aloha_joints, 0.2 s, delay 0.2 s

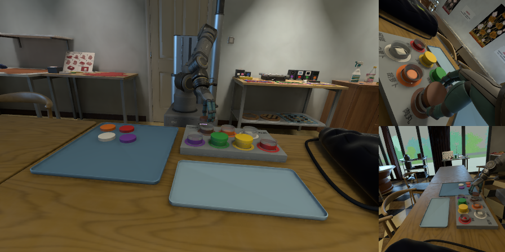R joints -124 26 -115 138 -105 -26 115, 416 124 87, 8 3 -100, 94 32 9, 54, tips 13 6 105, 20 72 105, 5 72 105. Torso joints 396. Base. Camera 1076 102 299, -93 -6 -36, -9 100 4
[-2.167, 0.452, -2.006, 2.407, -1.841, -0.457, 2.008, 0.67, 0.013, 0.006, 0.105, 0.020, 0.072, 0.105, 0.005, 0.072, 0.105, 0.396, 0.000, 0.000, 0.000]

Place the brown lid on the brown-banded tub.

[-2.161, 0.426, -1.987, 2.411, -1.825, -0.429, 1.979, 0.48, 0.013, 0.013, 0.105, 0.020, 0.067, 0.105, 0.005, 0.068, 0.105, 0.396, 0.000, 0.000, 0.000]
